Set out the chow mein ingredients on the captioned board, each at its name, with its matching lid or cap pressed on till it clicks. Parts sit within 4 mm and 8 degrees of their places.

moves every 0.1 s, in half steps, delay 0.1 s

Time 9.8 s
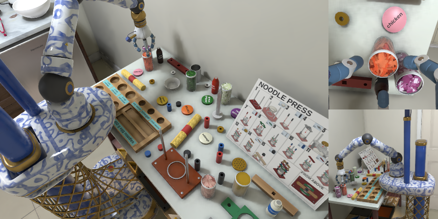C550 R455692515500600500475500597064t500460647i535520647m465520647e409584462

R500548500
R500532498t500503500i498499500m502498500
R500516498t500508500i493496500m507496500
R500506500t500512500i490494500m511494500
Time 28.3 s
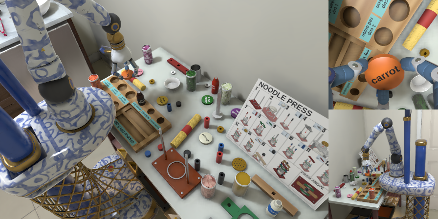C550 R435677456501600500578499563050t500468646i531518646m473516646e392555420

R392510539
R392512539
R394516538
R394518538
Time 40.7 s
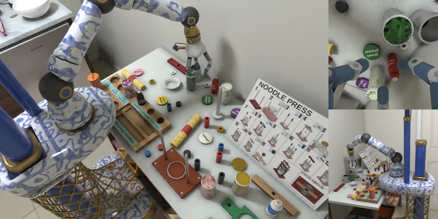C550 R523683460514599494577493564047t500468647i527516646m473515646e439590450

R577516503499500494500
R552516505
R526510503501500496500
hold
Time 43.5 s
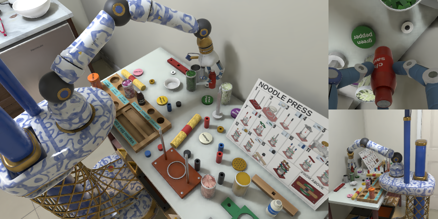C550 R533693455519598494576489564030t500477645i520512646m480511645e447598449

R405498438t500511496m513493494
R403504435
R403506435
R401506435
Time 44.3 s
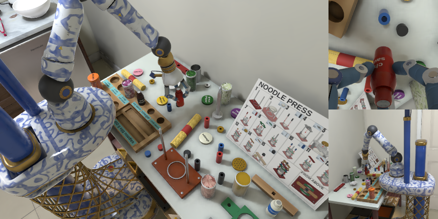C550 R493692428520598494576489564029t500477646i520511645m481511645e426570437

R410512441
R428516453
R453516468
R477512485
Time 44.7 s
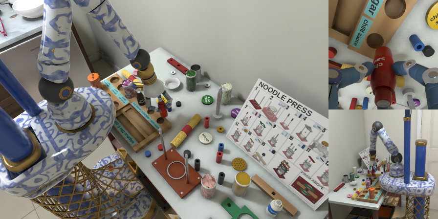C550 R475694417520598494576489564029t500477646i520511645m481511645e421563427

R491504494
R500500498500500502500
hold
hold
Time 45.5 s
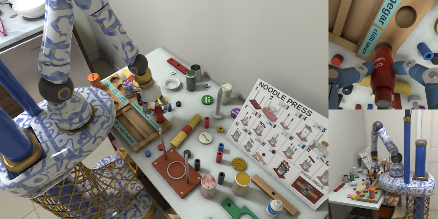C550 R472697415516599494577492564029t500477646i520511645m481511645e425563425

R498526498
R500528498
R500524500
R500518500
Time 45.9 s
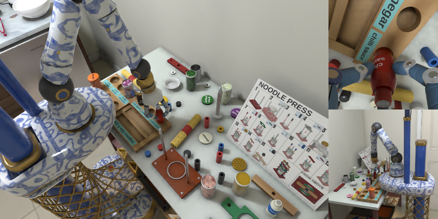C550 R473703415515599494577492564029t500477646i520511645m481511645e431566425

R498510500500500500500
hold
hold
R500502500t500508496i490493495m509495496
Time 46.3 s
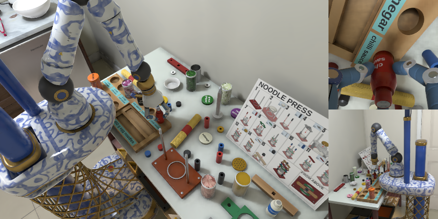C550 R473705415515599494577492563029t500478646i520511645m481511645e433567424

R500500500t500503499i496497499m503498499
R500498500t500499500i501500500m499500500
R500494500t500499500i501501500m499501500
R500478500t500498500i501501500m499501500
R500458500t500498500i501501500m499501500
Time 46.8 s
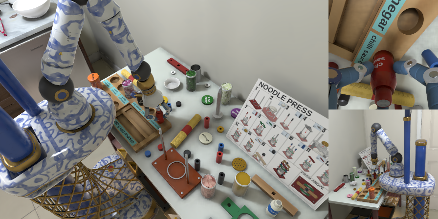C550 R473704415515599494577492564033t500476646i522512646m479512645e432567424

R500436500t500496500i503502500m497502500
R504422501
R513430498t500497500i503502500m497502500e440478502
R524452495t500497501m497502501e471490502
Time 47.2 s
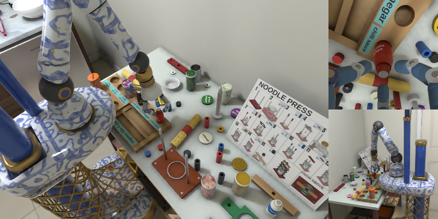C550 R473692415515599494577492564039t500472646i524514646m477513645e420561425

R543484490i502501501e514508509
R558514487m498501501
R568536485t500499500
R568544485t500497500i502501500m497502500
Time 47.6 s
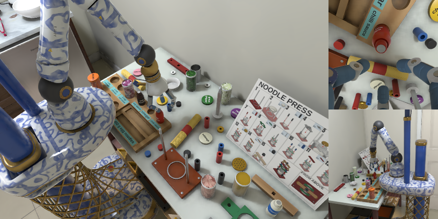C550 R481688413515599494577493564045t500469647i526515647m474515646e421562427

R549544490t500492500i507504500m492504500
R526538495t500491500i508505500m492505500
R509522498
R502508498m497502500
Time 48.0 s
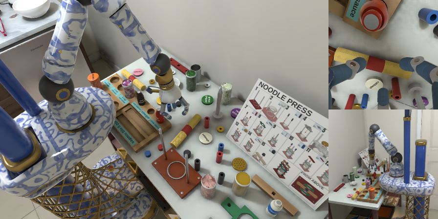C550 R491697411514599494577493564058t500463647i532518647m468518646e435570428

hold
hold
hold
B500495500
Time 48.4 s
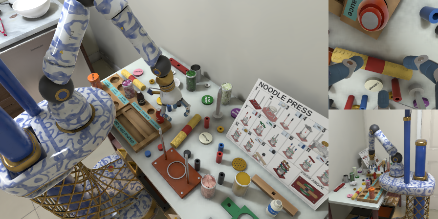C550 R492698411515599494577492563064t500460647i535520647m466520646e436570428

B499485500
B498474500
B498465500
B498458500
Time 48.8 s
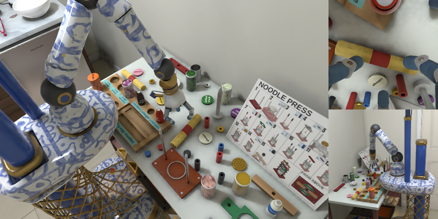C550 R496698405515599494577492563064t500460647i535520647m466520646e439570423

B498453500
B498450500
B497449500
B497451500
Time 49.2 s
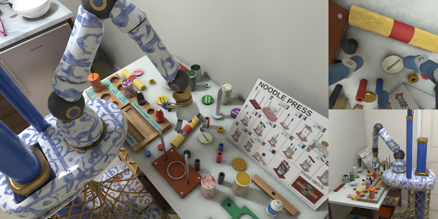C550 R508698388515599494577492564064t500460647i535520647m466520646e450570407

R500500500 B498456500
B498462500
B498471500
B499480500
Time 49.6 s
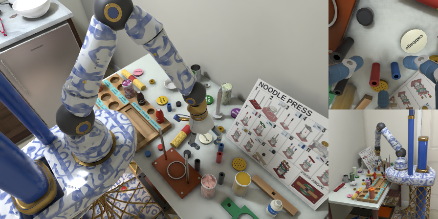C550 R519698374515599494577492564064t500460647i535520647m466520646e462570392

hold
hold
hold
hold
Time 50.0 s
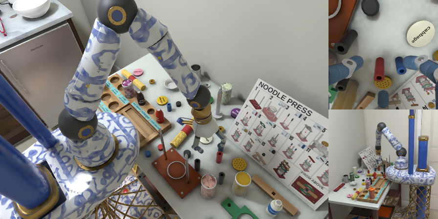C550 R521698371515599494577492564064t500460647i535520647m466520646e465570388

hold
hold
hold
R506484491500496502500
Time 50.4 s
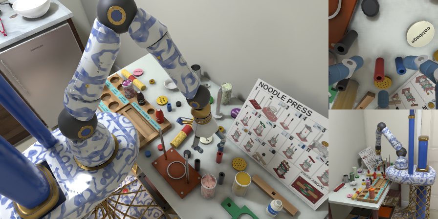C550 R521698371515599494577492564064t500460647i535520647m466520646e464570388

R513468478502492502500
R527458457503486505500
R539454437503480507500
R540454423500478508500
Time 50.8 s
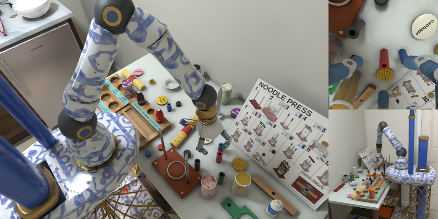C550 R525691365513599497572493569064t500460647i535520647m466520646e464568384

R529454416500478508500
R504452413500476508500
R478454416500476508500
R456462426500478508500
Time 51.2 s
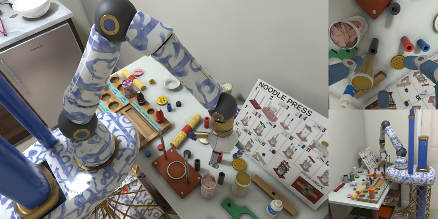C550 R529681347507600499559496581064t500460647i535520647m465520646e467567373

R447478438500480508500e481484472
R455510452500482508500
R468538465498486508500
R484550480499490506500
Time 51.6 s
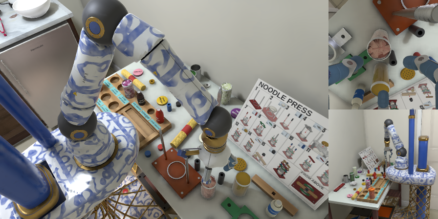C550 R519680335502600501547499588064t500460647i535520647m465520646e463564366

R492546490500494502500
R496528497
hold
hold
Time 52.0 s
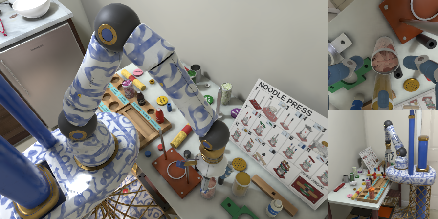C550 R518687333500600500544499590064t500460647i535520647m465520646e469567364

hold
R500516502
R499532504
R499548504
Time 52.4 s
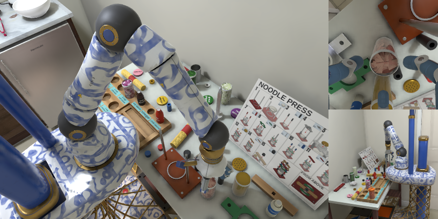C550 R517690334500600500544500590064t500460647i535520647m465520646e469567364

R500554502
R500544500
R500530500t500503500i497498500m502499500
R500514500498500500500t500509500i493495500m507496500
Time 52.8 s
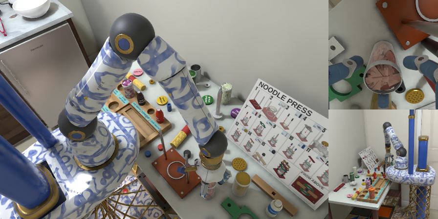C550 R517699334500600500544500590064t500460647i535520647m465520646e475572363

R500506500t500512500i489494500m510494500
Rt500511500i490494500m510494500
Rt500502499i497498499m502499499
Rt500506497i492494496m506496497
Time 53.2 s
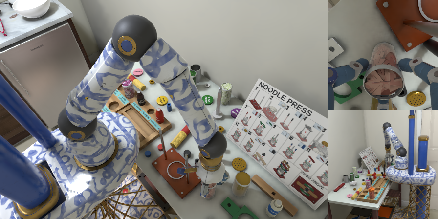C550 R517701334500600500544500590047t500469647i528517648m473516647e477573363

Rt500511495i485489493m514492494
R500496500t500513495i484488492m516491493
R500476500m515492494
R500450502
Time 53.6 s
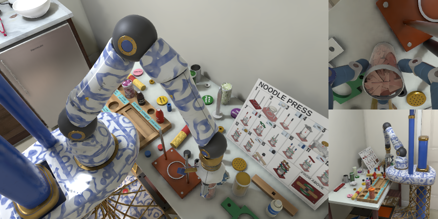C550 R517700334500600500544500590046t500469646i527516646m474515646e477573363

R499422504
R500402510502500500500i485489493
R500402529e436462522
R501414553
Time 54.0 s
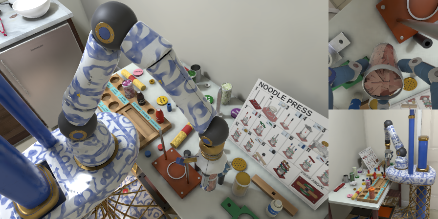C550 R518683335500600500544500590046t500469646i527516646m474515646e467566365

R504438580
R503458597
R495472603
R485478603
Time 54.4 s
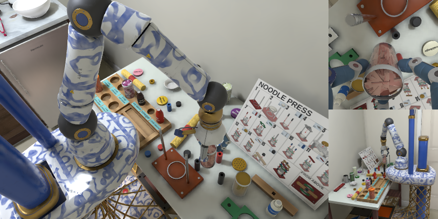C550 R518671353500600500544500590046t500469646i527516646m474515645e456560371

R475480601
R465482601
R454482603
R449482602
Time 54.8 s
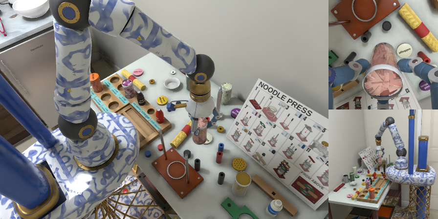C550 R511668374500600499544501590046t500469646i527516646m474515646e446557374

R443484599i485488493m514493494
R440486596
R434488593504500503500
R433488590
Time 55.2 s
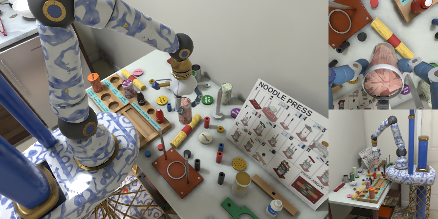C550 R499665395501600499543501590046t500469646i527515646m474515645e437555373

R429488588
R427488589i485488493m513493495
R425490587
R425490587
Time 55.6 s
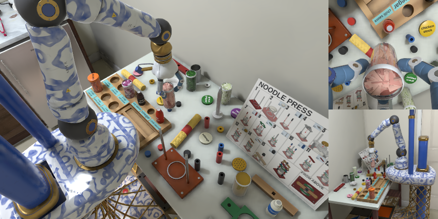C550 R484663414500600499543500590046t500468646i527515646m475515645e431554372

R423490586
R422490582
R420492582
R420492580
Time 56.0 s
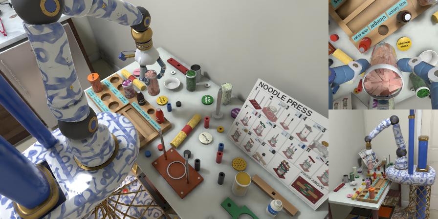C550 R467661431500600499544500590046t500468646i527515646m475515645e428554374

R418492581
R418492579e480508539
R417492579
R417492579
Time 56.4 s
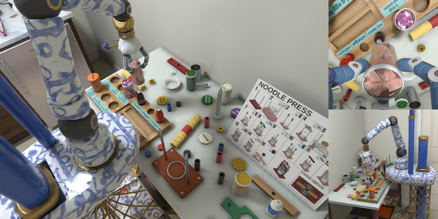C550 R449660448500600499544501590046t500468646i527515646m475515645e425555381

R417492577
R417496575
R420508571
R430526563
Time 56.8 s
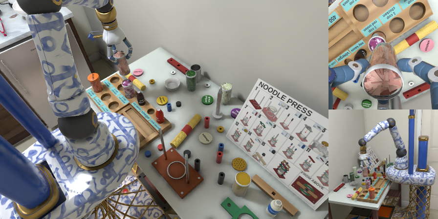C550 R431659464500600499544501590046t500468646i527515646m475515645e421558391

R445550548
R465572534
R482592517
R497598505502498498500t500514495i485488493m512493495
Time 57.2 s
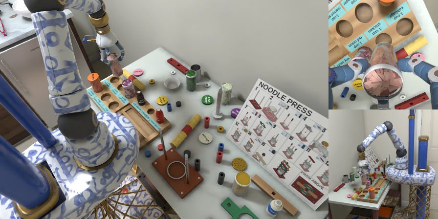C550 R421671473500600499544501590046t500468646i527515646m475515645e417564403

R504584499
R503560496
R502532498
hold
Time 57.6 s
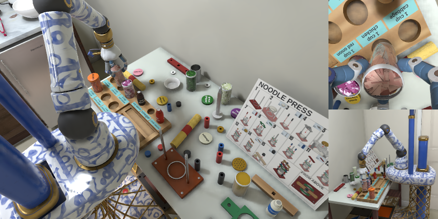C550 R420688473500600500543500590046t500468646i527515646m474515645e416571412

hold
hold
hold
R499506494
R498514489
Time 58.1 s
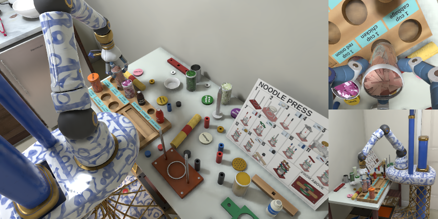C550 R421688473500600500543500590046t500468646i527515646m474515645e416571412

R498518491
R498520498
R500524500i485487493m511492496
R500526500
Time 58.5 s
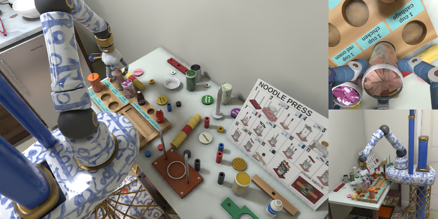C550 R420692472500600500543500590046t500468646i527515646m474515645e416572414

R500522500
R500516500
R500508498
hold
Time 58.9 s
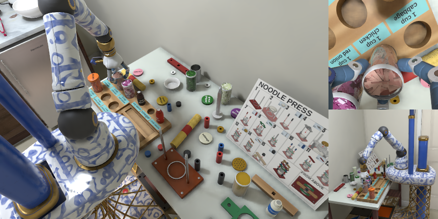C550 R420697472500600500543500590046t500468646i527515646m474514645e416575417

hold
hold
R500500500t500507498i492493497m506496498
Rt500499500i499500500m501500500
R500498500i501500500m499500500
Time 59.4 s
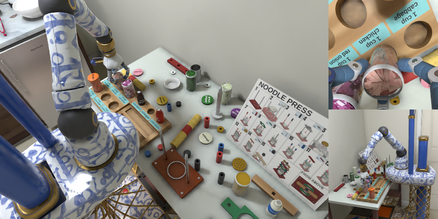C550 R420698472500600500543500590046t500468646i528515646m474515646e416575417

R500494498t500499500i501501500m499501500
R500478500t500498500i502500500m498501500
R502456502500496500500t500497500i502501500m498501500
R505432507500490500500t500497500i503501500m496502500
